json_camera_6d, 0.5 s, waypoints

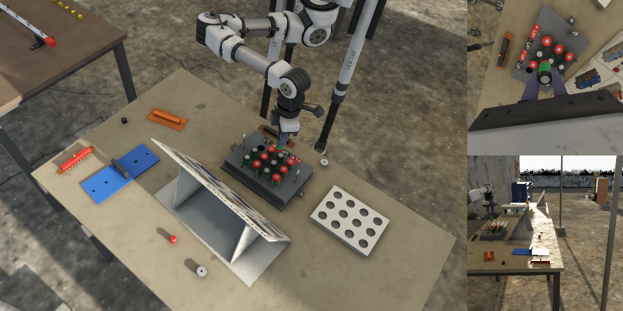R 147 -54 1104, -4 59 81, 10 80 -59, 25. Base. Camera 1839, 3 -58 -81
{"arm": {"position": [0.147, -0.054, 1.104], "rotation": [0.995, -0.052, 0.091, 0.096, 0.805, -0.586], "gripper": 0.025}, "base": [0.000, 0.000, 0.000]}

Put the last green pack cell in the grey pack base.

{"arm": {"position": [0.099, -0.069, 1.191], "rotation": [0.994, -0.055, 0.090, 0.097, 0.808, -0.581], "gripper": 0.000}, "base": [0.000, 0.000, 0.000]}
